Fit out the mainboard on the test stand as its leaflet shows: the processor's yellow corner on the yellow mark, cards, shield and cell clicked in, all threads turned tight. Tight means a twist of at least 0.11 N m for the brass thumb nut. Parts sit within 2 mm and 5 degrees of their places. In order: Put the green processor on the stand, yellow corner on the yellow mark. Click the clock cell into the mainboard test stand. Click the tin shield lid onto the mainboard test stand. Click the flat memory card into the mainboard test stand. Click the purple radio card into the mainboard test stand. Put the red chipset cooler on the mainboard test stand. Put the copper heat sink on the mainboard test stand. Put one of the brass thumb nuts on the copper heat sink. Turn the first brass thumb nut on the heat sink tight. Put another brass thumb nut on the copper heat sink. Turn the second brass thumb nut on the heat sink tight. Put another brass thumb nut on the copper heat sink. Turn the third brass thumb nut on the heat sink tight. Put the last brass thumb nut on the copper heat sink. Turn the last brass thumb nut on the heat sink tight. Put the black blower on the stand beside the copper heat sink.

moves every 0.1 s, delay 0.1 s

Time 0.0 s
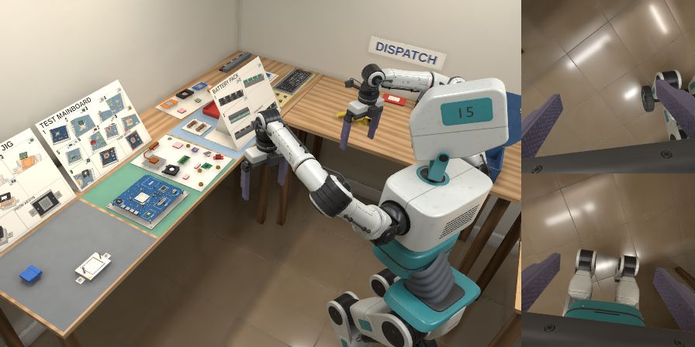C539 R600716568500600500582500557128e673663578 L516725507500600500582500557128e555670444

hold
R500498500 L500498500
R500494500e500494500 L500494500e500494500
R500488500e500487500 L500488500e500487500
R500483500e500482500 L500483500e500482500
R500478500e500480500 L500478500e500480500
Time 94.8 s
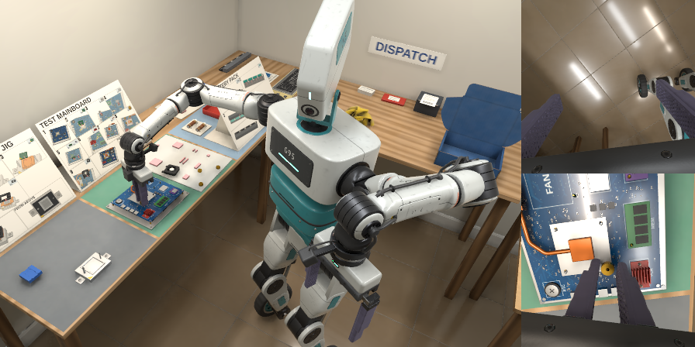C539 R406771533500600500585500447023e450686592 L548681372500600500445500584128e612625409

R499500500500445500500
R500501500500445500500
R500500499500445500500
R500499500500445500500
R500499500500445500500e499497499
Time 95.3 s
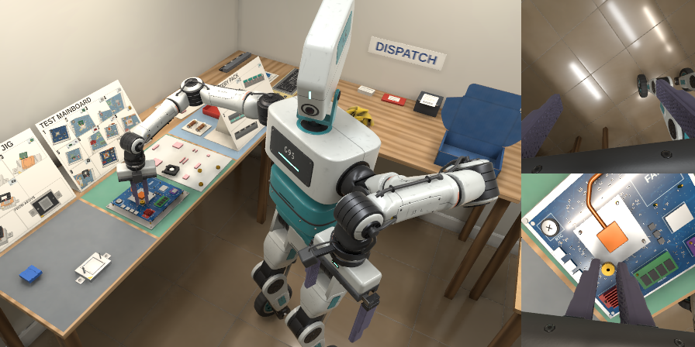C539 R406771534500600500588500547023e450686592 L548681372500600500445500584128e613625409

R500500500500445499500
R500500499500445499500
R500500500500445500500
R500500501500445500500
R501500501500445500500
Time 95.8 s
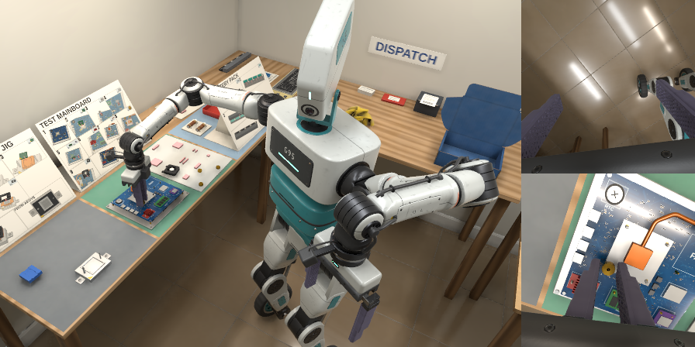C539 R405771533500600500513500599023e449685592 L548681372500600500445500584128e612625409

R500501500500457500500e500497500
R500500500500480500500
R500500499500495500500
R500500500
hold
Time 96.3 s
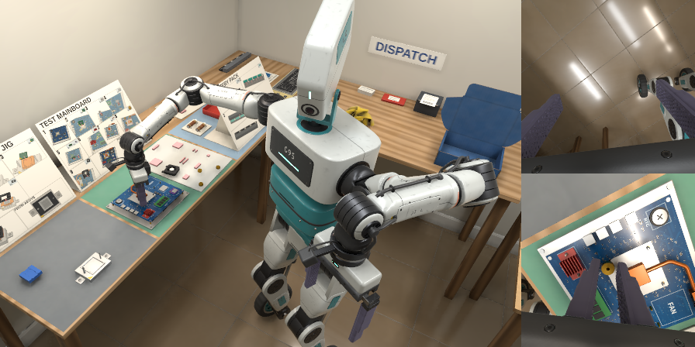C539 R406771534500600500454500589023e449685592 L548681372500600500445500584128e613625409

R500500500500501500477
hold
R500500500
hold
hold
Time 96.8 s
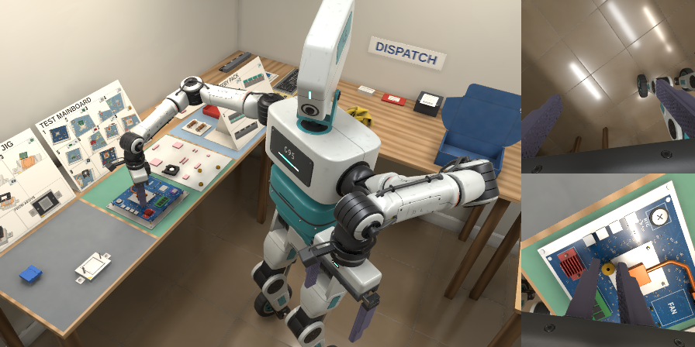C539 R406771534500600500455500589016e449685592 L548681372500600500445500584128e613625409

hold
R500500500500512500500
R500500500500535500500
R500500500500550500500
R500500500500555500500
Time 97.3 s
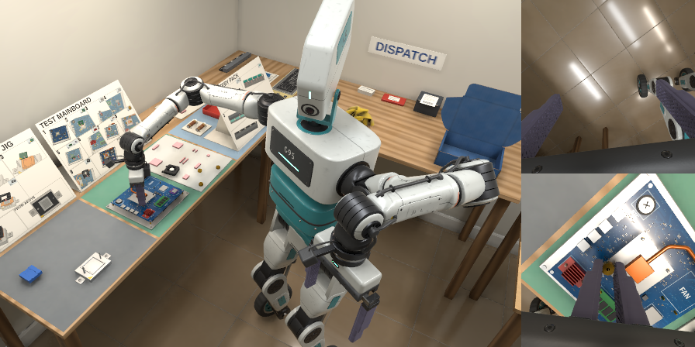C539 R406771534500600500498500600016e450685592 L548681372500600500445500584128e613625409

R500500500500555500500
R500500500500555500500
R500500500500555500500e499496499
R500500500500555500500
R500500500500556500500
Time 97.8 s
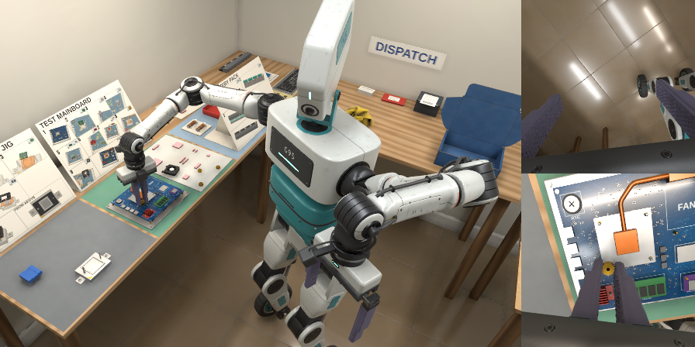C539 R406771534500600500586500551016e449685592 L549681372500600500445500584128e612625409

R500500500500556500500
R500500500500555500500
R500500500500555500500
R500500500500555500500
R500500500500555500500
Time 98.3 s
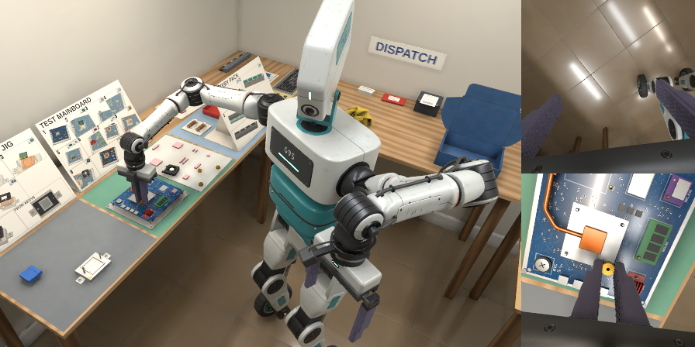C539 R406771534500600500586500450016e450686592 L548681372500600500445500584128e612625409

R500500500500555500500e500498500
R500500500500556500500
R500500500500556500500
R500500500500555500500
R500500500500555500500
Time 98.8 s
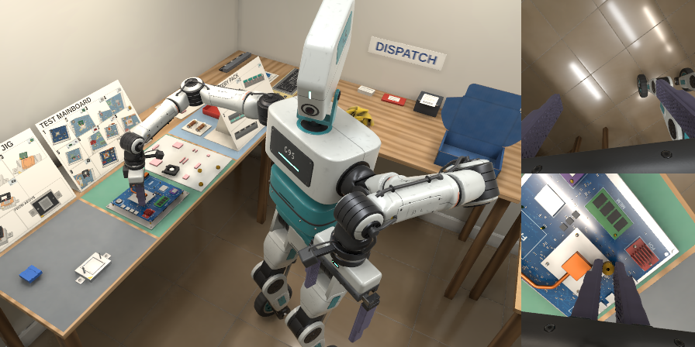C539 R406771534500600500498500400016e450686592 L548681372500600500445500584128e613625409

R500500500500555500500
R500500500500555500500e499496499
R500500500500556500500
R500500500500556500500
R500500500500555500500
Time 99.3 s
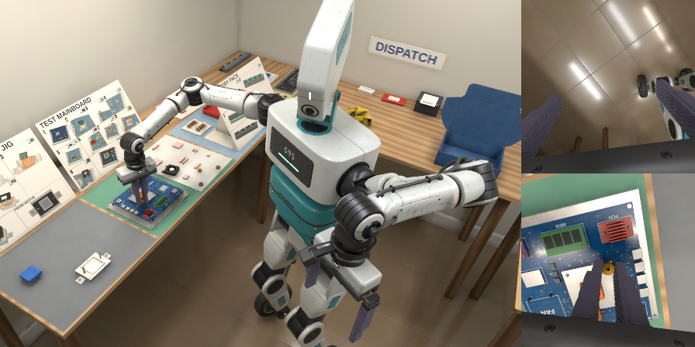C539 R406771534500600500412500453016e450686592 L548681372500600500445500584128e612625409

R500500500500555500500
R500500500500555500500
R500500500500543500510
R500500500500520500507
R500500500500505500500
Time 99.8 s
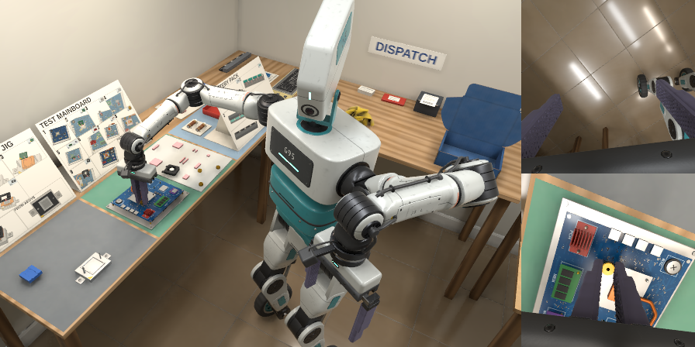C539 R406771534500600500405500531016e450686592 L548681372500600500445500584128e612625409

hold
hold
hold
R500500500500487500500
R500500500500465500500
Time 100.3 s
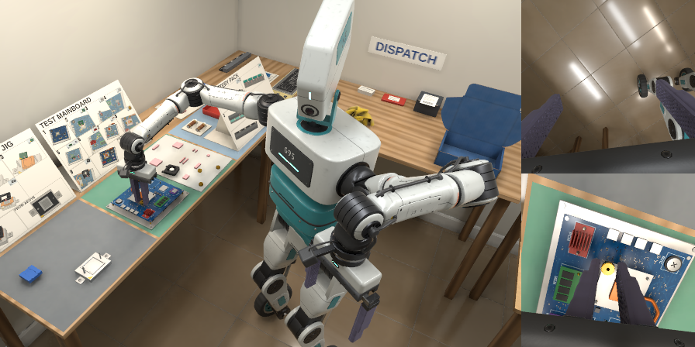C539 R406771534500600500403500524023e450686592 L548681372500600500445500584128e612625409

R500500500500450500500e500498500
R500500500500445500500
R500500500500444500500
R500500500500445500500
R500500500500445500500
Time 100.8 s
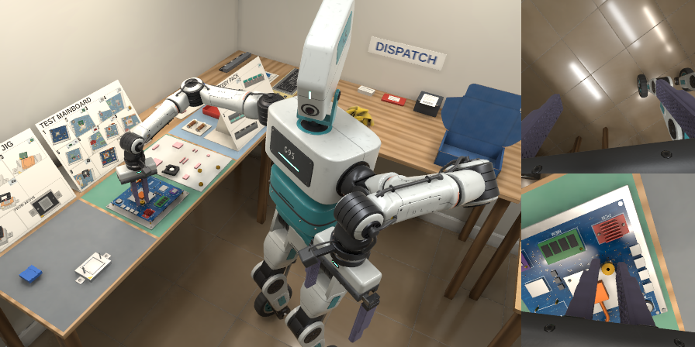C539 R406771534500600500428500431023e450686592 L548681372500600500445500584128e613625409

R500500500500445500500e499496499
R500500500500445500500
R500499500500445500500
R498499500500445500500
R499501500500445500500
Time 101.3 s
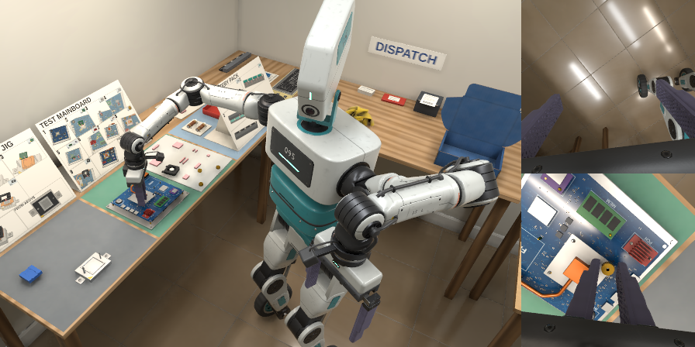C539 R406771534500600500525500403023e449686591 L549681372500600500445500584128e612625409

R500501500499445500500
R501500501500444500500
R500500500500444500500e500497500
R500500499500445500500
R500500500500445500500
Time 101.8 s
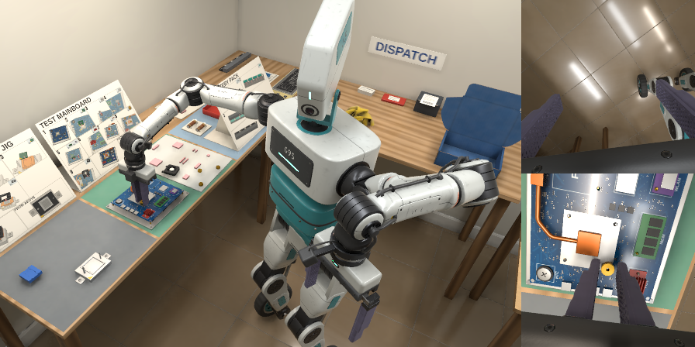C539 R406771533500600500597500475023e450685592 L548681372500600500445500584128e612625409

R500500500500445499500
R500500500500445499500
R500500500500445500500
R500500500500445500500e500498500
R500500500500445500500
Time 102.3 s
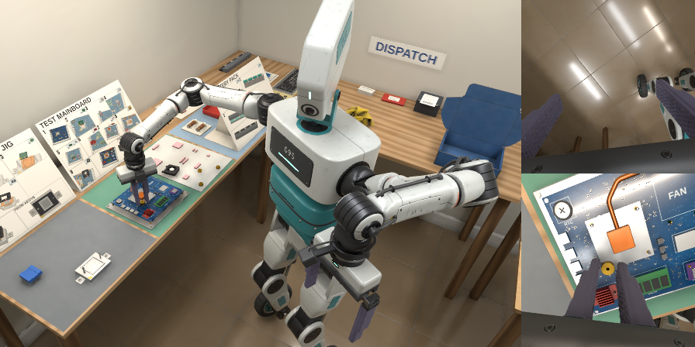C539 R406771534500600500570500572023e449686592 L548681372500600500445500584128e613625409

R500500500500445500500
R500500501500445500500
R500500500500445500500
R500500500500445500500e499496499
R500500500500457500500
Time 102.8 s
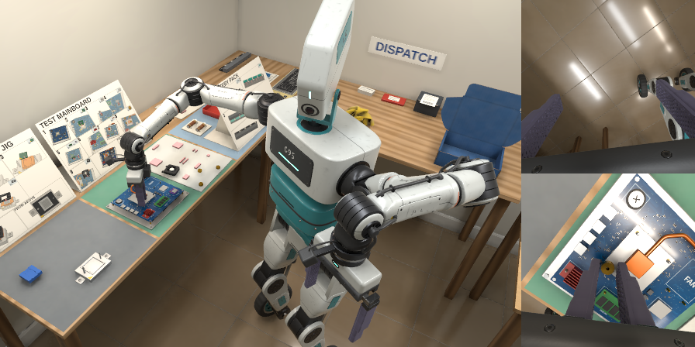C539 R406771534500600500472500596023e450685592 L549681372500600500445500584128e613625409

R500500500500480500500
R500500500
hold
R500500500500500500500
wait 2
R500500500500500499477
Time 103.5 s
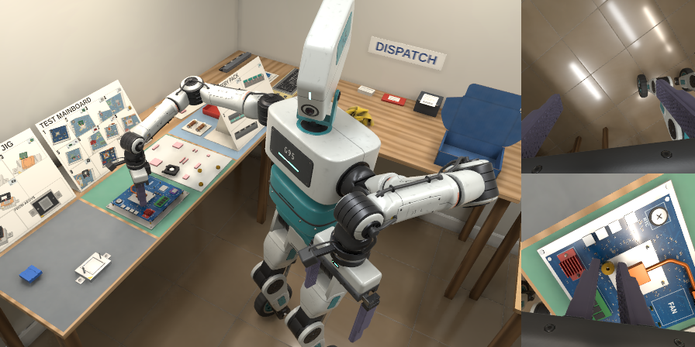C539 R406771534500600500455500589023e450685592 L548681372500600500445500584128e612625409

hold
hold
hold
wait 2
R500500500500513501500
R500500500501535501500
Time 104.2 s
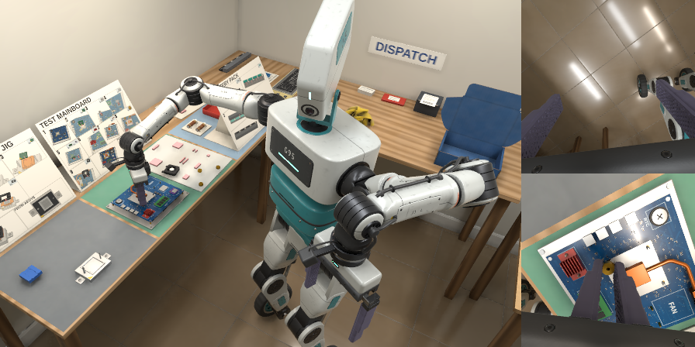C539 R406771534500600500458500591016e449685592 L548681372500600500445500584128e612625409

R500500500500550500500
R500500500500554500500
R500500500500555500500
R500500500500555500500
R500500500500555500500
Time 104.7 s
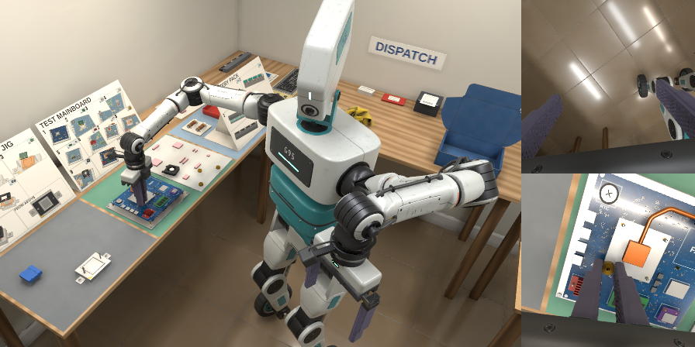C539 R406771534500600500550500587016e450686592 L548681372500600500445500584128e612625409

R500500500500555500500e500498500
R500500500500555500500
R500500500500555500500
R500500500500555500500
R500500500500555500500
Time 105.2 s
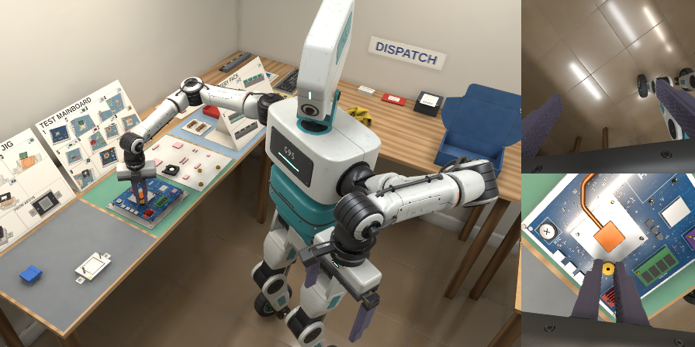C539 R406771534500600500600500500016e449686592 L548681372500600500445500584128e612625409

R500500500500556500500e500498500
R500500500500556500500
R500500500500555500500
R500500500500555500500
R500500500500555500500
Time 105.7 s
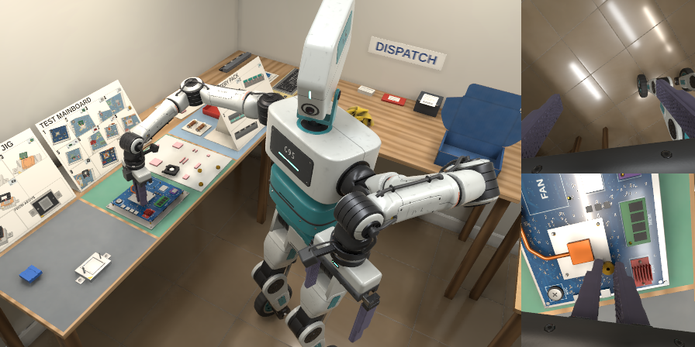C539 R406771534500600500549500413016e450686592 L548681372500600500445500584128e613625409

R500500500500555500500
R500500500501555500500e500497500
R500500500501555500500
R500500500500555500500
R500500500500555500500
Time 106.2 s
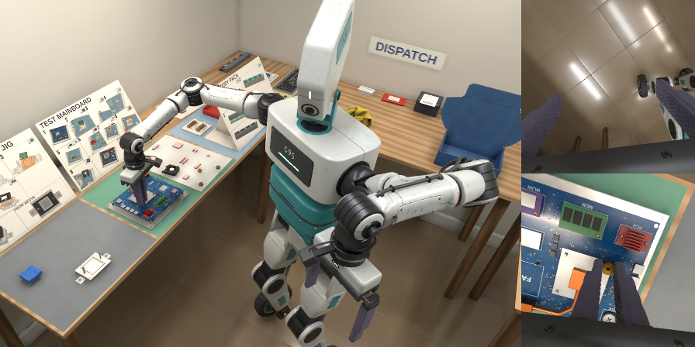C539 R406771534500600500448500414016e450686592 L548681372500600500445500584128e613625409

R500500500500555500500
R500500500501555500500
R500500500501555500500e499499498
R500500500500555500500
R500500500500543500510
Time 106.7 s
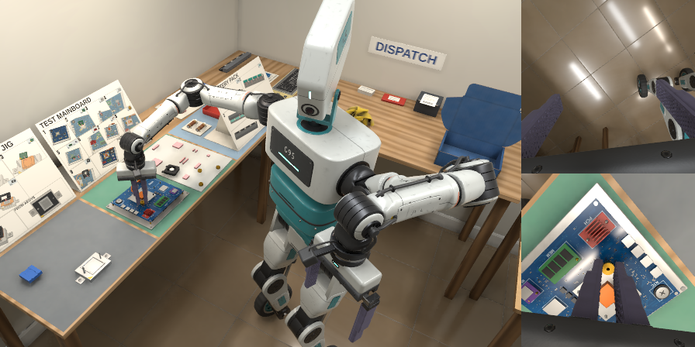C539 R406771534500600500400500503016e450686592 L548681372500600500445500584128e613625409

R500500500500520500507
R500500500500505500500
hold
hold
hold
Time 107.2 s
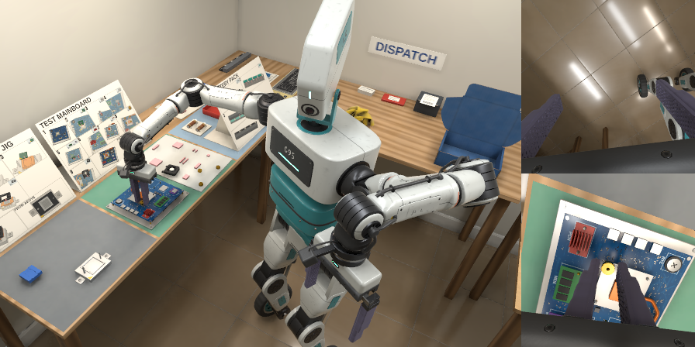C539 R406771534500600500405500531023e450686592 L548681372500600500445500584128e613625409

R500500500500487500500
R500500500500464500500
R500500500500449500500
R500500500500445500500e499497499
R500500500500444500500
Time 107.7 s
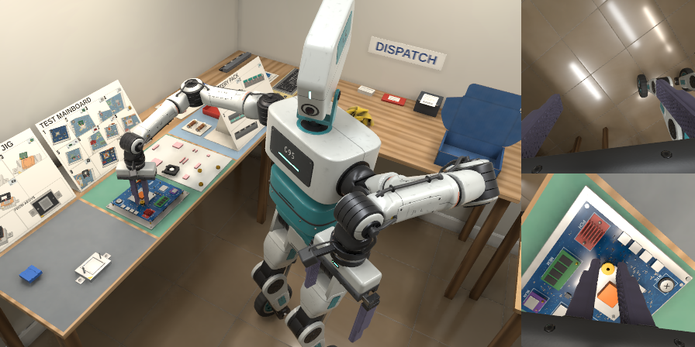C539 R406771534500600500401500485023e450687592 L548681372500600500445500584128e613625409

R500500500500444500500
R500500500500444500500
R500500500500444500500
R500500500500444500500
R500500500500444500500e500498500
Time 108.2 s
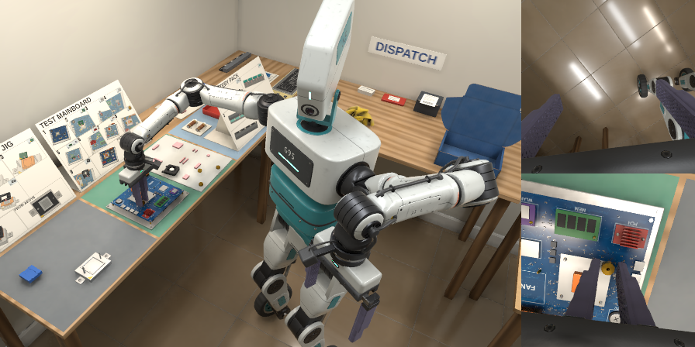C539 R406771533500600500476500403023e450686592 L548681372500600500445500584128e612625409

R499501501500444500500
R500500500500444499500
R500500500500444499500
R500500500499444500500
R500500500499445500500e500497501
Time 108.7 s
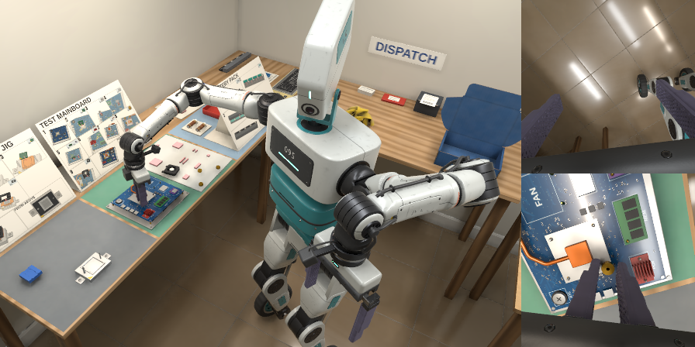C539 R406771534500600500574500433023e450686592 L548681372500600500445500584128e613625409

R500500500500445500500
R500500499500444500500
R500501500500444500500
R500500500500444500500
R500499500500444500500
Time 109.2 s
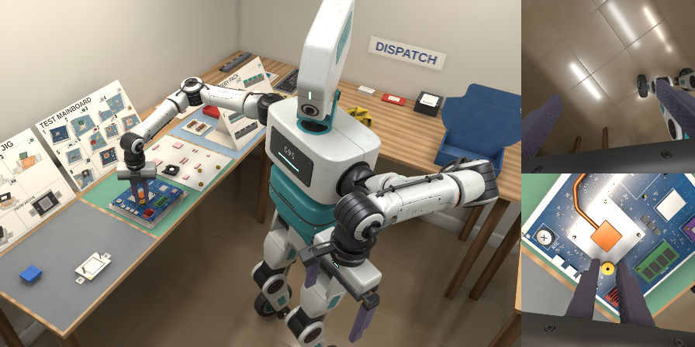C539 R406772534500600500598500522023e450686592 L548681372500600500445500584128e613625409

R500500500500444500500e499496499
R500500500500444500500
R500500500500457500500
R500500501500480499500
hold
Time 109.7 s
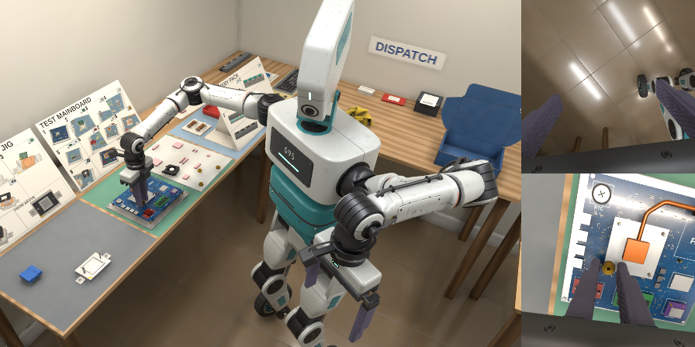C539 R406772534500600500532500595023e449685592 L548681372500600500445500584128e612625409

R500500499500500500500
hold
R500500500500500500477
hold
hold
hold
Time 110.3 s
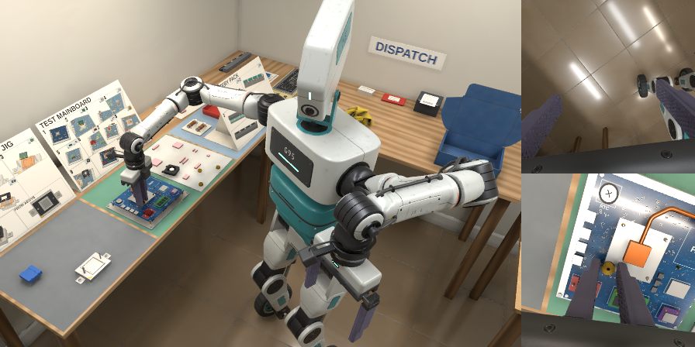C539 R406771534500600500531500595023e449685592 L548681372500600500445500584128e612625409

hold
hold
R500500500500513500500
R500500500501535500500
R500500500501550500500
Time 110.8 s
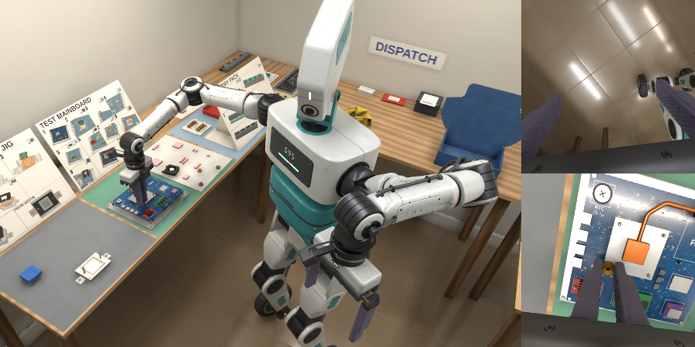C539 R406771534500600500545500589016e449685592 L548681372500600500445500584128e612625409

R500500500500554500500
R500500500500554500500
R500500500500554501500
R500500500500555501500e499497499
R500500500500555500500
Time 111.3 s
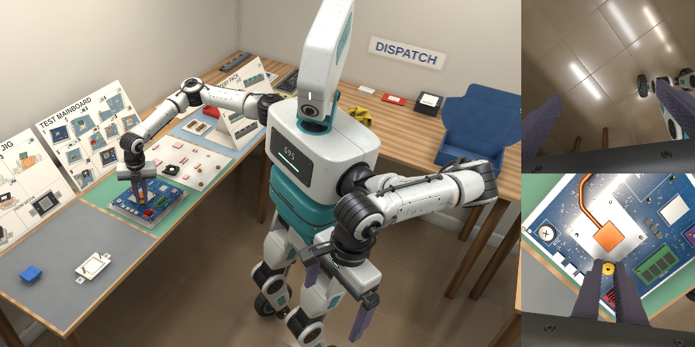C539 R406771534500600500600500497016e449685592 L548681372500600500445500584128e612625409

R500500500500555500500
R500500500500555500500
R500500500500555500500
R500500500500554500500
R500500500500554500500
